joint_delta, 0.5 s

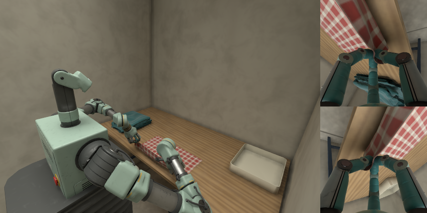R joints 42 43 -48 134 86 -131 111, 463 -213 880, 48 0 -88, 88 -1 48, 0, tips 0 -9 146, 6 4 145, -5 4 144. L joints 82 46 -99 131 77 -98 120, 475 186 882, 48 0 -88, -88 1 -48, 1, tips 0 9 145, 7 -4 144, -6 -4 145. Torso joints 355. Base. Camera -117 -600 1531, 68 64 -36, 69 -73 2

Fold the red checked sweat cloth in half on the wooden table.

R538498489474558486513500t500508496i492495495m505496496 L522498504472548523461499t500494497i491505495m509506495 B500500500
